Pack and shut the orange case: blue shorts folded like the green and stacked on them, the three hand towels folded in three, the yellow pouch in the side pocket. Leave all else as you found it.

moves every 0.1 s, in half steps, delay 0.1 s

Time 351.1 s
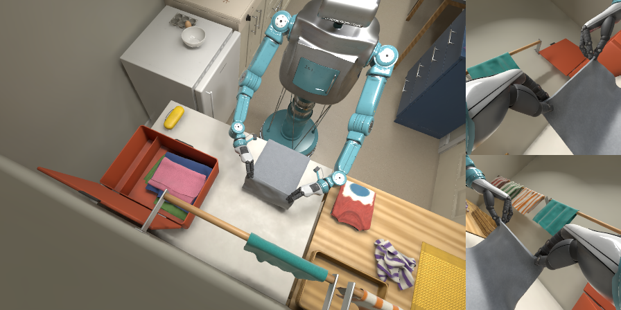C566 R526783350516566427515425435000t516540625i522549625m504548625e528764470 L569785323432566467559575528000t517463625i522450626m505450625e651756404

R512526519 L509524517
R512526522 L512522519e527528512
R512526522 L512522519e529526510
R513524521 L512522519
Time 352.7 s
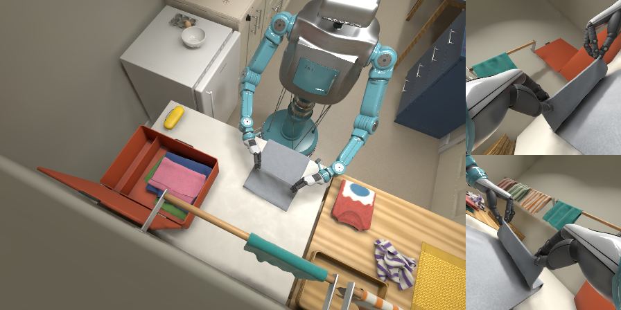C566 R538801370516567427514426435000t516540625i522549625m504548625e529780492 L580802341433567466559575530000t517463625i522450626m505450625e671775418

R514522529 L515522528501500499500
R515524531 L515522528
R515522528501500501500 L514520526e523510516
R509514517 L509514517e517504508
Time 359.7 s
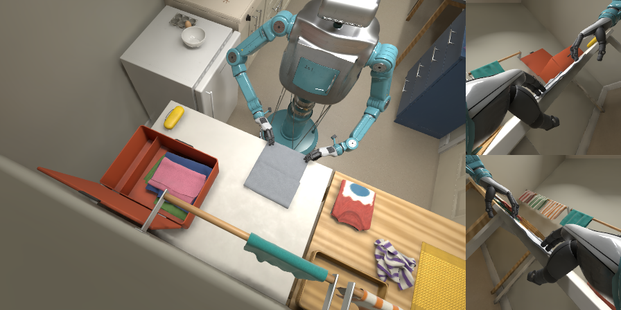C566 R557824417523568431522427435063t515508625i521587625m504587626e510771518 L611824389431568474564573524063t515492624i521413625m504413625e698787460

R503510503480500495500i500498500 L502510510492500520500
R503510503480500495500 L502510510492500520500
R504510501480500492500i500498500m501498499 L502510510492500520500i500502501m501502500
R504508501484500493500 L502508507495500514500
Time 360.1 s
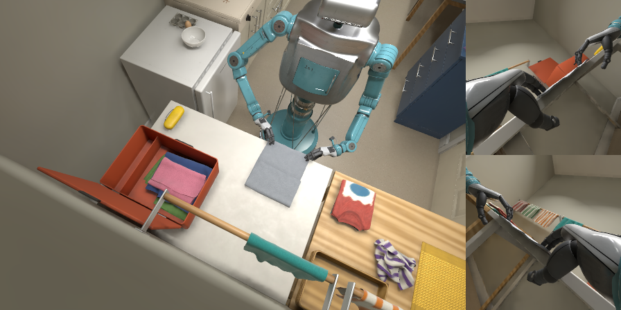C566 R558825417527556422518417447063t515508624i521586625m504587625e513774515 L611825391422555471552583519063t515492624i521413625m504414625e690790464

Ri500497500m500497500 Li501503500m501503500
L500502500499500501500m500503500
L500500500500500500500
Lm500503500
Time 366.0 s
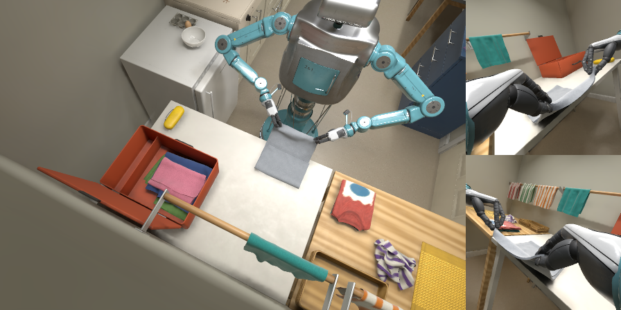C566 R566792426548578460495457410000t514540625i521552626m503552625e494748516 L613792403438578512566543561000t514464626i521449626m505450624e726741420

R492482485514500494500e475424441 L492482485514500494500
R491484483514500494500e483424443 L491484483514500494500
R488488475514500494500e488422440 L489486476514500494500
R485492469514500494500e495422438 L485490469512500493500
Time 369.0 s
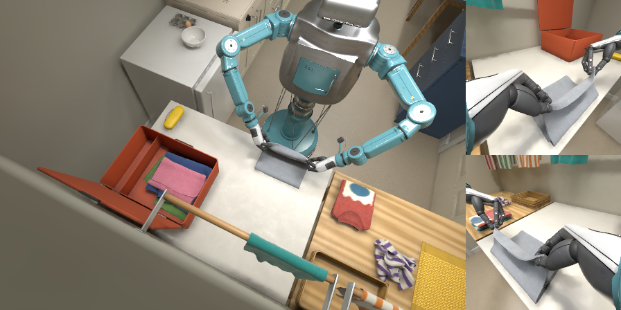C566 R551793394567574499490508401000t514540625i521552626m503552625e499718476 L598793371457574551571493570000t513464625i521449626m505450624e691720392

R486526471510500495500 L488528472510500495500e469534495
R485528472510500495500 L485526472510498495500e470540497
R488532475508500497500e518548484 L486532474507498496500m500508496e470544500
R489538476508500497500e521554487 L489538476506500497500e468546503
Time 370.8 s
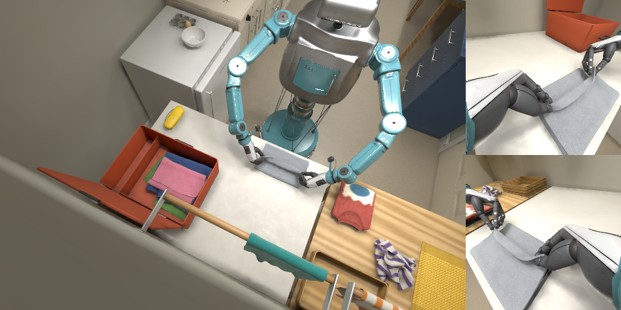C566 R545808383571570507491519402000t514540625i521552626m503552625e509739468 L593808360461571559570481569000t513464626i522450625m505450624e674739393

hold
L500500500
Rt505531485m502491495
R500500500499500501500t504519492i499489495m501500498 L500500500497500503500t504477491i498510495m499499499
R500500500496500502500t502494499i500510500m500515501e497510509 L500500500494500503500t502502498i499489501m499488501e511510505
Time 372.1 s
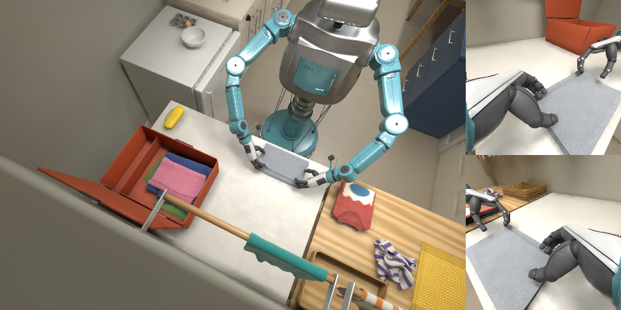C566 R545808383567574501490510401051t515514625i521580626m504579626e507741471 L592808360458574553571491570051t515487624i521421625m504420625e679742395

R500500500494500503500 L500500500494500503500
R499498499493500504500 L499500499494500503500
R501500490490500505500 L493500496490500505500
R502500483486500506500 L486500492485500508500
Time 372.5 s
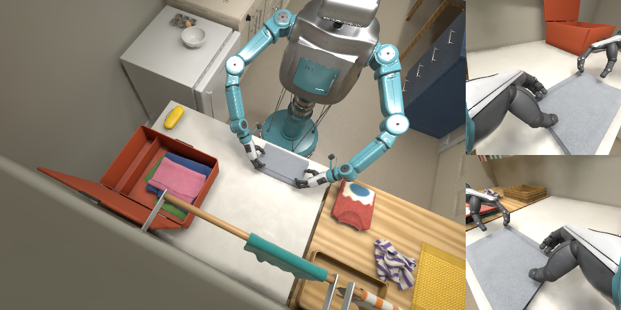C566 R545808382565576497490504401050t515514625i521580626m504579625e507742472 L592808359456575549571496570051t515486624i521421625m504420625e680743395

R505502480482498508500 L483500489482500508500
R504500479482500508500 L483502489482500508500
R504502479482500508500 L480500489483500509500
R502502477483500509500 L481502488485500508500
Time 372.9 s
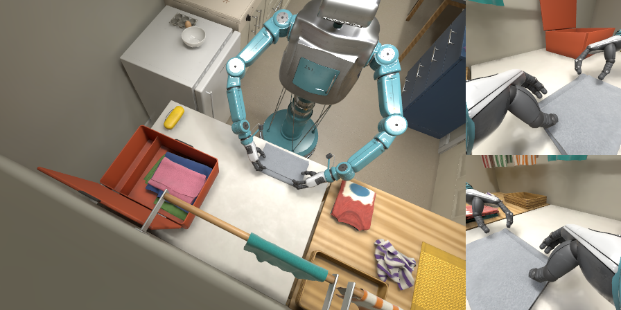C566 R546809377561578487490491401050t515514625i521580626m504579625e509745472 L588808357451578539571509570051t515486624i521421625m504420625e679747396

R498500476488500507500 L482500484487500505500
R495498473492500503500 L484498479492498503500
R492498473496500502500 L482498478494500503500
R493498472496500502500 L484498476494500503500
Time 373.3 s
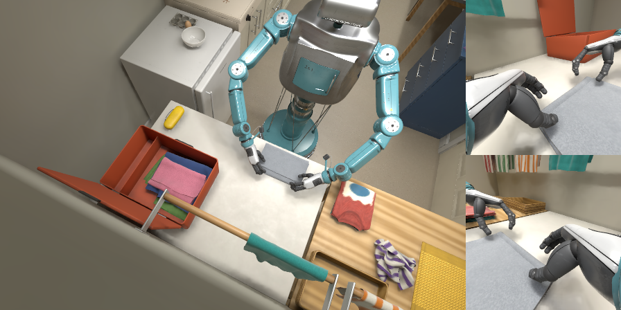C566 R545808372558579482491485402050t515514625i521580626m504579625e513748470 L584808352449579534570516569051t515486624i521421625m504420625e675749397

R493496472496500502500 L484496476
R493498472496500502500 L484496476496500502500
R492496473494502503500 L482496475496500502500
R494494478494502503500 L485494481494498503500
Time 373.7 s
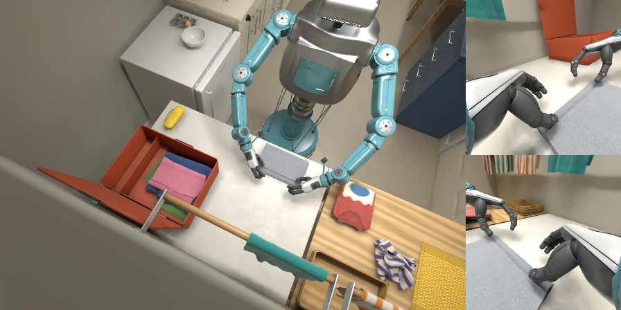C566 R543808366557579480491481402050t515514625i521580626m504579625e518750466 L581807347448579532570519568051t515486624i521421625m504420625e668750398

R500474497494500503500 L499476499494498503500
R509454522493500504500 L513454521492500503500e567470486
R514442538490500505500e428444539 L522442535490500505500e584458486
R517446543490500505500 L523444540492500506500e579458492
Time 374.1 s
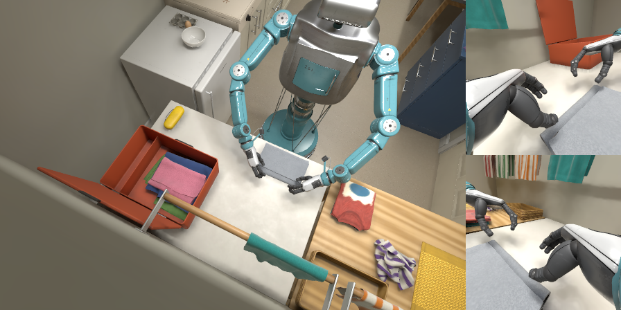C566 R544800368555580475491476403050t515514625i521580626m504579625e510744470 L582799350446580527569525568051t515486624i521421625m504420625e677745396

R517462549492500503500 L526464546493500504500
R522482556492498503500 L530482553493502504500
R525490561492498503500 L533490558493502504500
R526490563492498503500 L533492558490500505500
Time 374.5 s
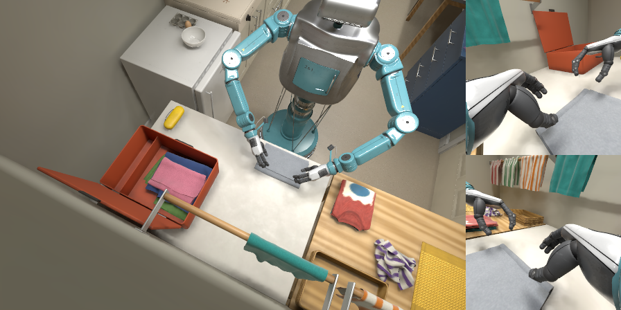C566 R548795379552580470492469405050t515514625i521580626m504579625e501732476 L588794360443579522569531566051t515486624i521421625m504420625e691739396

R523492563492500503500 L533492555490500505500
R520494557494500503500e482470519 L530492553493502504500
R513496536e489486515 L520496535
Re496498507 L506498514
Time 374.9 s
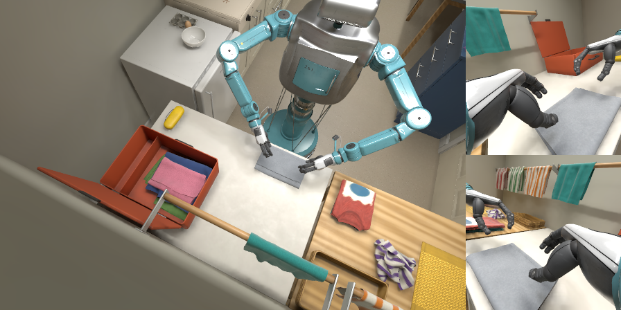C566 R552793391551579466493465407050t515514625i521580626m504579625e497725480 L594793370441579518568536564051t515486624i521421625m504420625e700735398

L499500501500500500500
hold
hold
R501500501
hold
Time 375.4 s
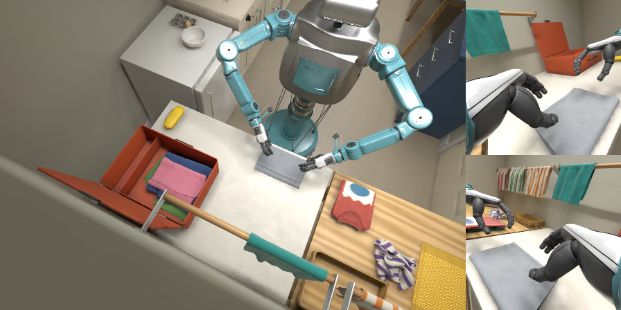C566 R552793390551579467493465407050t515514625i521580626m504579625e497725480 L594793370441579518568536564051t515486624i521421625m504420625e700735398

R500500500499500501500
hold
hold
R501500501512500493500
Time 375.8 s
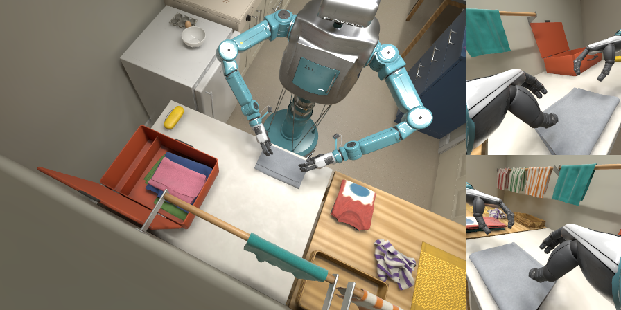C566 R552793391550579466493465407050t515514625i521580626m504579625e497725480 L594793370441579518568536564051t515486624i521421625m504420625e700735398

R503500503525500488500
R503498503531500485500
R502500504532500483500
R502500504533500485500
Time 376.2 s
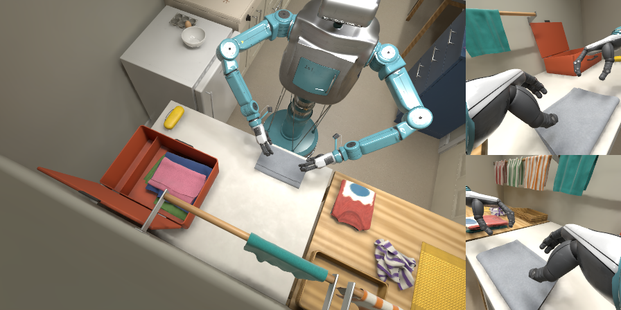C566 R553793392557579479491481402050t515514625i521580626m504579625e498721477 L594793370441579518568536564051t515486624i521421625m504420625e700735398

R502500504532500486500
R503500503532500486500
R502502504529500486500e505504491
R500502503520500491500
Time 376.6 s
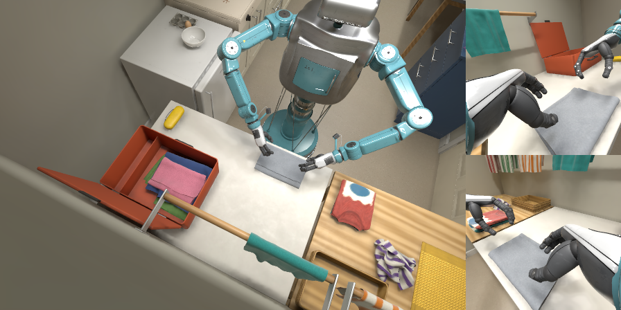C566 R554793393566575497490505401050t515514625i521580626m504579625e500718474 L594793370441579518568536564051t515486624i521421625m504420625e700735398

hold
R500498500
hold
hold
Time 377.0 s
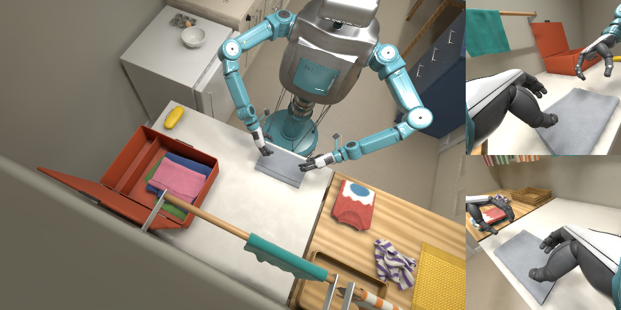C566 R554793394568573502490511401050t515514625i521580626m504579625e500719474 L594793370441579518568536564051t515486624i521421625m504420625e700735398

hold
Re495516509
Re492528514
Re491534519
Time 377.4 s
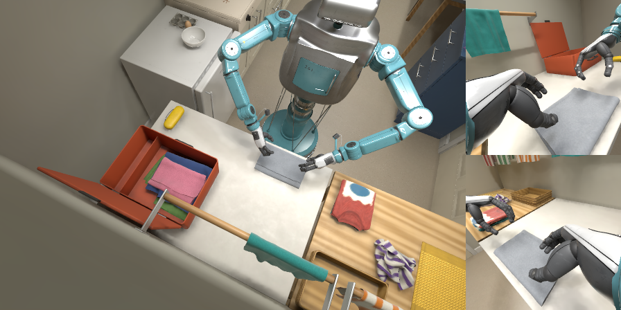C566 R554793394568573502490511401050t515514625i521580626m504579625e499722476 L594793370441579518568536564051t515486624i521421625m504420625e700735398

Re492538517
Re494542519
Re495546520
Re499550521
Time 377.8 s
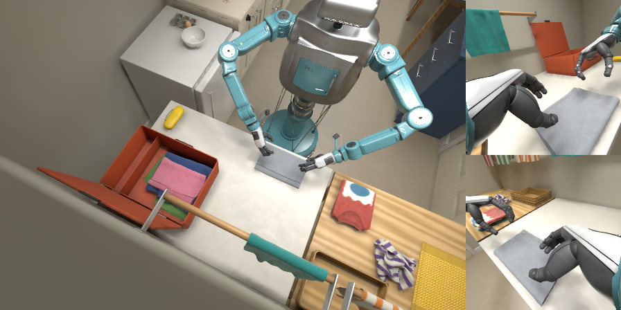C566 R554793394568574502490511401050t515514625i521580626m504579625e498730480 L594793370441579518568536564051t515486624i521421625m504420625e700735398

Re502554521
R500500500e505556521
Re509560520
Re513560518
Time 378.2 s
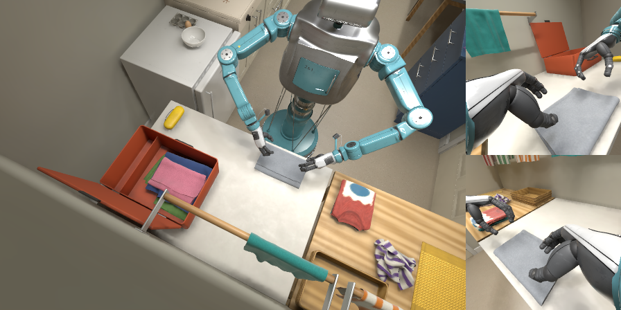C566 R554793394568574502490511401050t515514625i521580626m504579625e499741484 L594793370441579518568536564051t515486624i521421625m504420625e700735398

Re519560515
Re525560515
Re529560513
Re534560510
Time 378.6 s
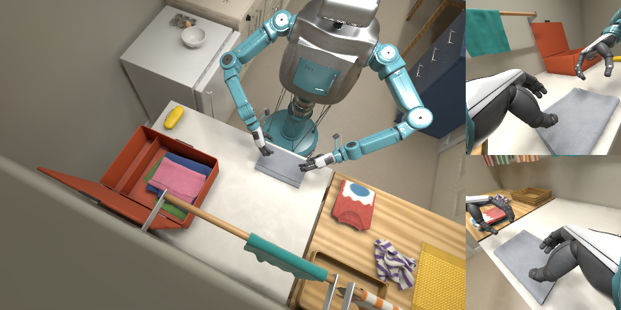C566 R554793394568573502490511401050t515514625i521580626m504579625e504754487 L594793370441579518568536564051t515486624i521421625m504420625e700735398

Re538560509
Re544558506
Re550556503
Re554554498
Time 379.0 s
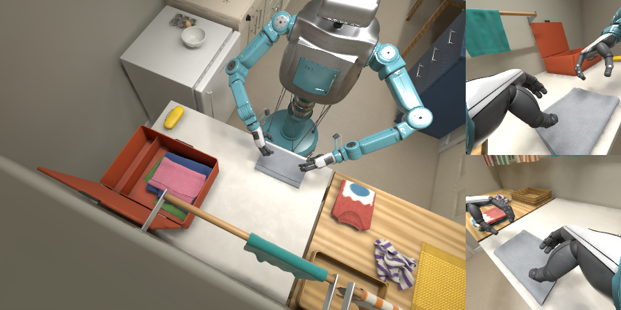C566 R554793394568573502490511401050t515514625i521580626m504579625e513766488 L594793370441579518568536564051t515486624i521421625m504420625e700735398

R500502500e544540497
Re524520498
hold
hold
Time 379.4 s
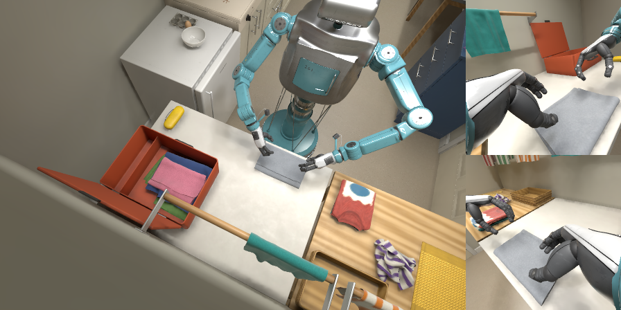C566 R554793394568574502490511401050t515514625i521580626m504579625e519771488 L594793370441579518568536564051t515486624i521421625m504420625e700735398

hold
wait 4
L502500504510500495500
L503500506521500489500
L503498506526500486500
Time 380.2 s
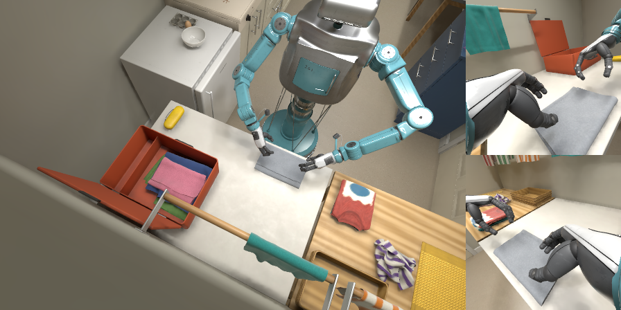C566 R554793394568574502490511401050t515514625i521580626m504579625e519771488 L594793371444579523569529566051t515486624i521421625m504420625e699731397

L503500506526500486500
L504500507526500486500
L504500507525500488500
L502500504515500492500
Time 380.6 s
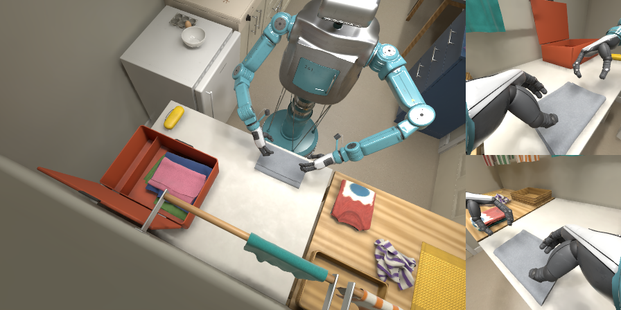C566 R554793394568574502490511401050t515514625i521580626m504579625e518771488 L595793373451578538571510570051t515486624i521421625m504420625e695725394

hold
hold
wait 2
Le509518505
hold
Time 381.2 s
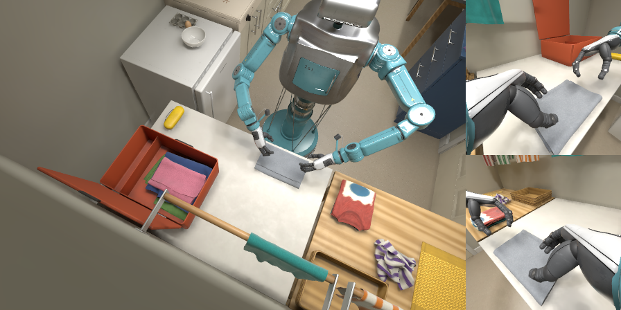C566 R554793394568574502490511401050t515514625i521580626m504579625e519771488 L595793373452578540571507570051t515486624i521421625m504420625e695725394

Le515534511
Le516540512
Le515544514
Le513540515
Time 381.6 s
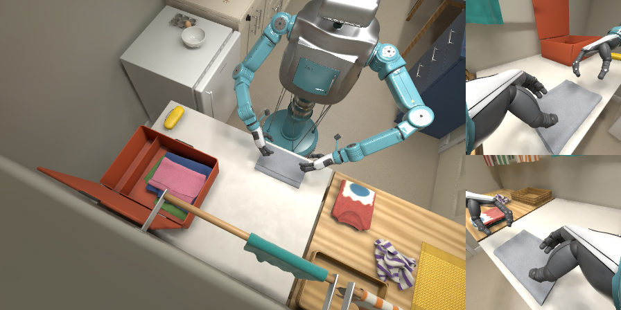C566 R554793394568573502490511401050t515514625i521580626m504579625e518771488 L595793373452578540571507570051t515486624i521421625m504420625e698733397

Le511544518
Le508548518
Le506550520
Le502550521
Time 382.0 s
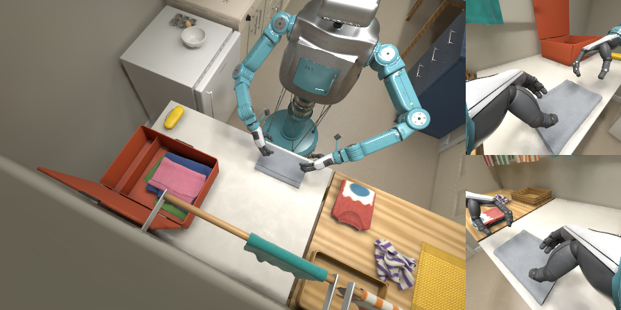C566 R554793394568574502490511401050t515514625i521580626m504579625e519771488 L595793373452578540571507570051t515486624i521421625m504420625e700742400

Le499552524
Le495554526
Le492554526
Le488554527
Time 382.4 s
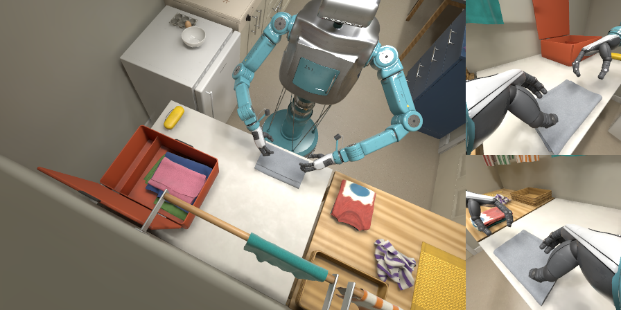C566 R554793394568574502490511401050t515514625i521580626m504579625e519771488 L595793373452578540571507570051t515486624i521421625m504420625e699753405

Le483556530
Le484546526
hold
L500500500
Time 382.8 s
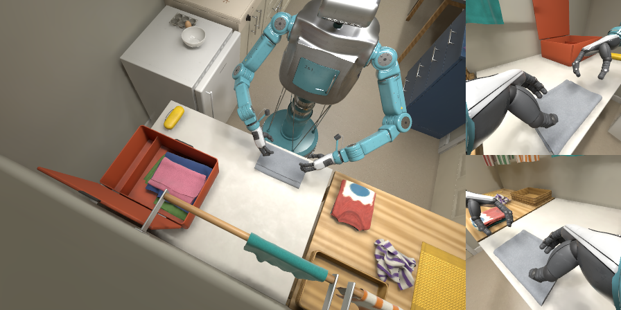C566 R554793394568574502490511401050t515514625i521580626m504579625e519771488 L595793373452578540571507570051t515486624i521421625m504420625e696762410

L500500500
hold
hold
R504506507496504510500t500496500i500504500m500504500 L502506507493496496500t500504500i500495500m500495500
R507510512492506520500t500490500i500510500m500510500 L505512513484492493500t500509500i500490500m500490500
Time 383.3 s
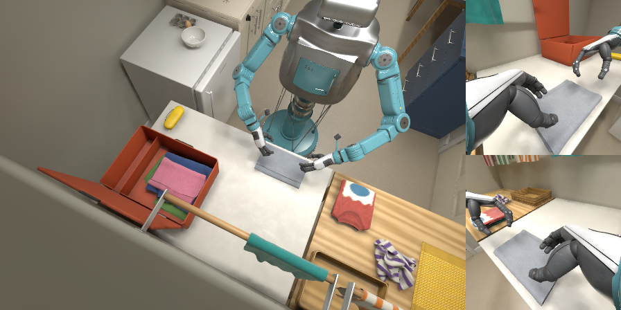C566 R554794394566575500489510401051t515514625i521580626m504580625e518771489 L595793374452579538570508571052t515487624i521420625m504420625e697762410

R510514515490508526500 L506514517480490492500
R510514515488508524500 L505514518478490491500
R510514515488508524500 L505514518478490491500
R510514515490508526500 L505514518478490491500
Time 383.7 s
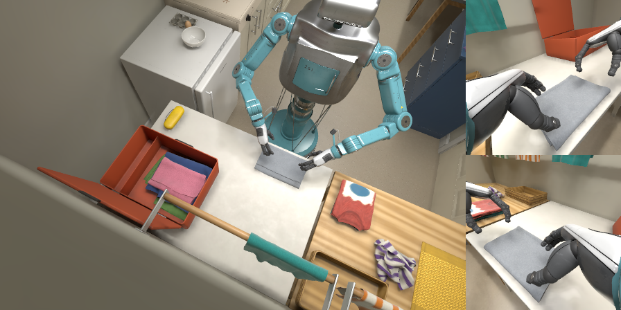C566 R556797397551585490483499402070t515505625i521589626m504589625e519774494 L597797377455587522566515574069t515495624i521411625m504411625e701763414

R510514515490508526500 L505514515478490491500
R510516515488508524500 L505516515478490491500
R510514515488508524500 L503516517478490491500
R510514515490508526500 L503516517480490492500
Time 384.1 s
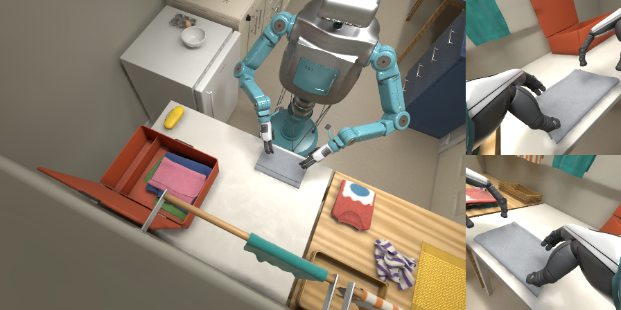C566 R557800399534592480478488403070t515504625i521589626m504589625e521778499 L598800379460592505561522576069t515495624i521411625m504411625e701768419

R512516514490508526500 L503514517480490492500
R512516514490508526500 L505516515478490491500
R512516514488508524500 L503516517478490491500
R510516515487508526500 L503516517478490491500
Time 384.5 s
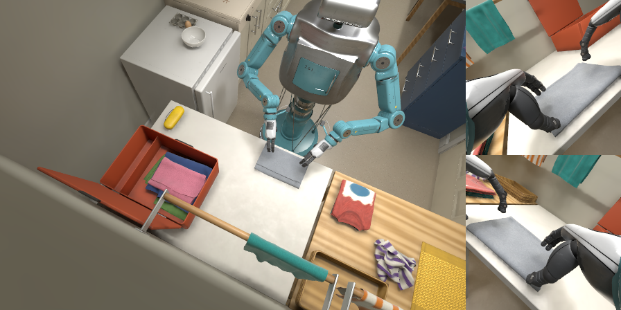C566 R558803402516595472475476406070t515504625i521589626m504589625e527782503 L599803382466593489557530576069t515495624i521411625m504411625e700774425

R510516515490508526500 L503516517478490491500
R512516514490508526500 L503516517478490491500
R512516514490510526500 L505516515480490489500
R510518515488508524500 L503518517481490491500
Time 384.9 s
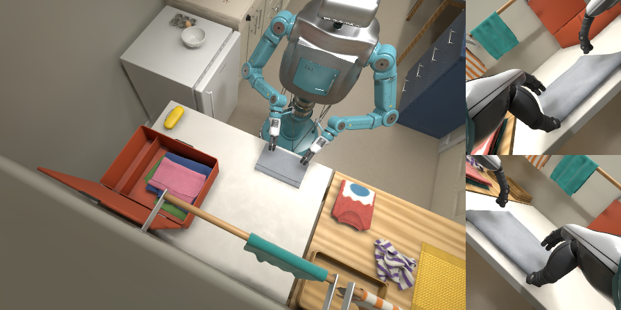C566 R560806405496593464475464410070t515504625i521589626m504589625e533786508 L600806385473592473554538575069t515495624i521411625m504411625e698780433

R506522511491506516500 L505522513486494495500
R503528506493502507500 L502528507492498500500
R503530503 L502530504494500503500
R502532504496500502500 L502532504
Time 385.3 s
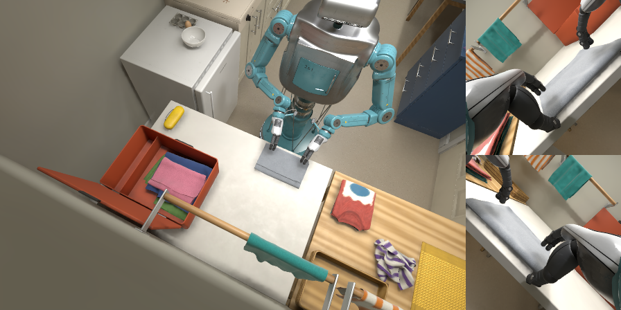C566 R561812406488591459476457413070t515504625i521589626m504589625e537788511 L601811386475590465552543574069t515495624i521411625m504411625e697783439

R502530504496500502500 L502532504496500502500
R502530504496500502500 L502530504494500503500
R502530504494500500500e503502511 L503530503
R502530504493500502500 L503528503496500504500
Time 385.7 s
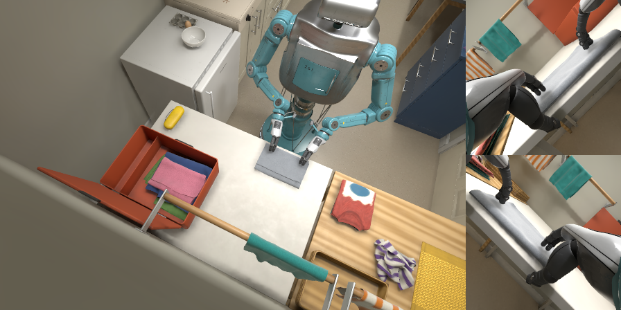C566 R561818407488589456476454414070t515504625i521589626m504589625e539789514 L601818387473589462552546572069t515495624i521411625m504411625e697784443

R505522510489500503500 L505522510490500507500
R509514517482500505500 L508516518485500510500e510508545
R509512522479500505500 L509512522482500513500e509508555
R509512522478500506500i500499500 L511510521481500515500e505510562
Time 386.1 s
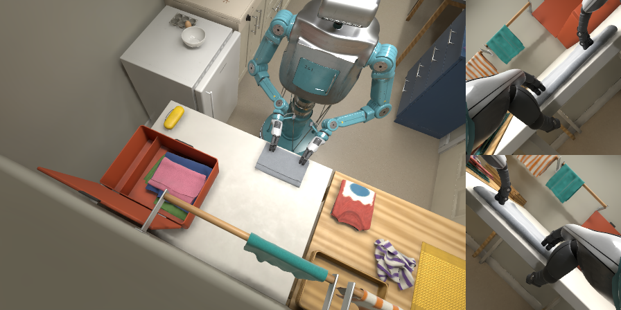C566 R562821409485583446478444420071t515504625i521590626m504590625e542790521 L602821390467583454548556567070t515495624i521410625m504410625e699786451

R511512521478500506500 L511510521481500515500m500501500e498510567
R511512521478500506500i500498500 L511512521481500512500i499501500e495508564
R509512520478500506500 L511512521481498512500m500502500e493504554
R509512520478500506500m500498500 L509512522482498513500e497502533
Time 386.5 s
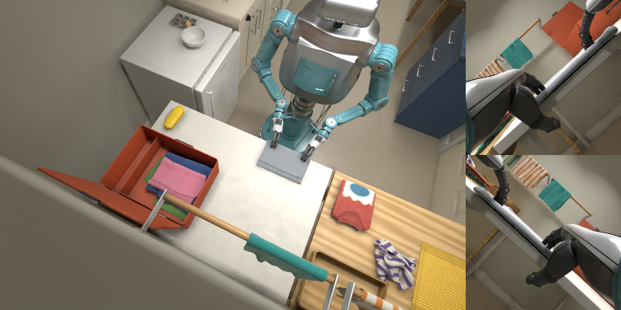C566 R564823413481572433481431430071t515504625i521590625m504590625e546790527 L604822393460572443542569559070t515496624i521410625m504410625e698787464

R511512521478500506500i500498500 L508512521482500513500e504498507
R509512520479500505500 L508512518482502513500e508498491
R505508513486500503500i500497500 L506506511i500502501e505498489
R502504504 L502502504496500504500
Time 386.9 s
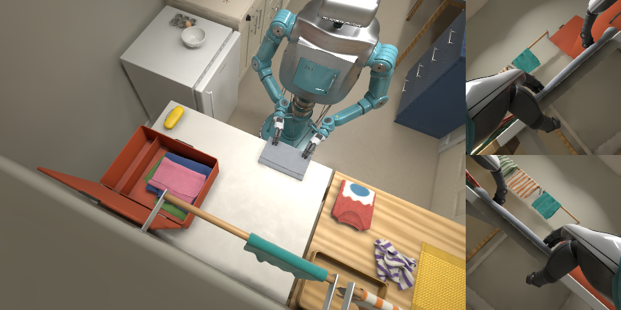C566 R566824416479562424484421441071t515504625i521590625m504590625e546790528 L605824397454562436536579550071t515496624i521410625m504410625e699787464

hold
L500502500i501502500m500502501
Rm500497499 Lm500503501
R500500500t500504500i500494500m500494500 Lt500493500i500503499m500506500
R499498499m500495500 L499498499
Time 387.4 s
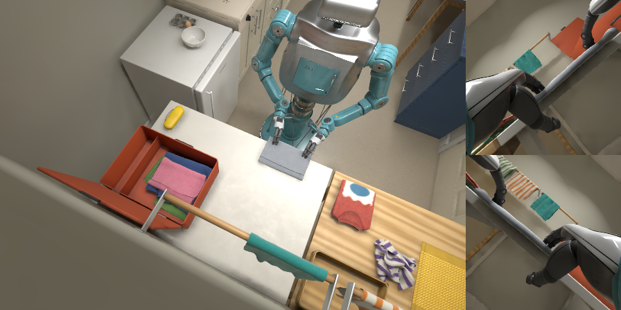C566 R566824416479561424484421441069t515505625i521589625m504589625e546790528 L605824397454561436535579550068t515495624i521411626m504411626e699787464

R499498499t500504500m500495500 Lt500493501i500504500
R499498499t500504500i500494500m500495500 L499496499t500495500i500506500m500505499
R499498499t500504500m500495500 L500496497t500496500i500506500m500505499
R499496499i500495500m500495500 L500496497t500497500i500505500m500505500
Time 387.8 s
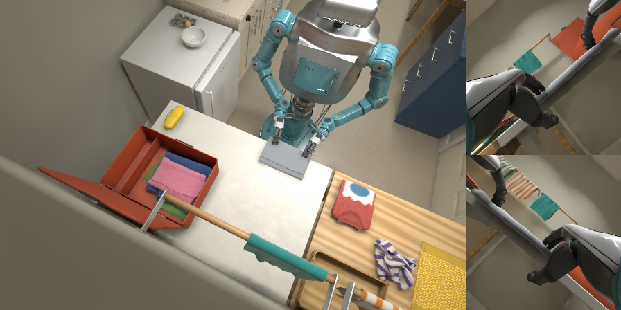C566 R566823416479561424484421441060t515510625i521585625m504585625e546790528 L605823397454561436535579550056t515487624i521416625m504415625e699787464

R499496499t500504500i500495500m500495500 L499498499t500497500i500505500m500505500
R499496499t500504500i500495500m500495500 L499496499t500496500i500505500
R500496497t500504500i500495500m500495500 L497496497i500505500m500505500
Rt500504500i500495500m500495500 L497496497t500497500i500505500m500505500
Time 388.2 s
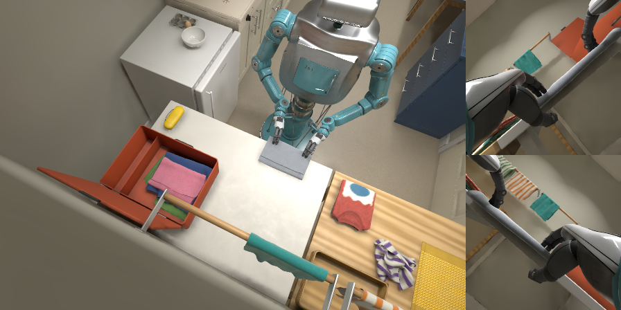C566 R566822416479561424484421441052t515514625i521581625m504581626e546790528 L605822396454561436535579550048t515483624i521420625m504419625e699787464

R500496497t500504500i500495500m500495500 L499496499t500497500i500505500m500505500
Rt500504500i500495500m500495500 L499496499t500497500i500505500m500505500
R499496499t500504500i500495500m500494500 L499496499t500497500i500505500m500505500
R499496499t500504500i500495500m500494500 L499496499t500497500i500505500m500505500
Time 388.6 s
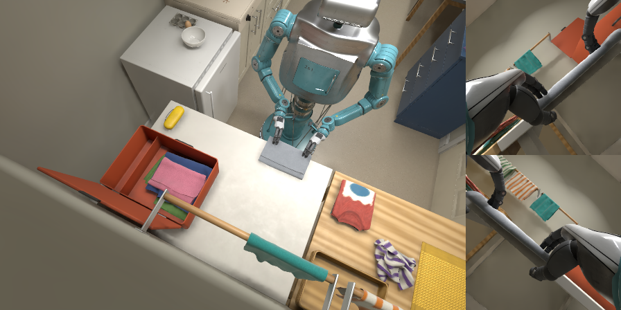C566 R566821415479561424484421441044t515518625i521577625m504577626e546790528 L604821396454561436535579550041t516480624i521425625m504424625e699787464

R500496497t500504500i500495500m500494500 L499496499t500497500i500505500m500505500
R500496497t500504500i500495500m500494500 L499496499t500497500i500505500m500505500
R500496497t500504500i500494500m500493499 L499496499t500497500i500505500m500505500
R500496497t500504500i500494500m500493499 L499496499t500497500i500505500m500505500
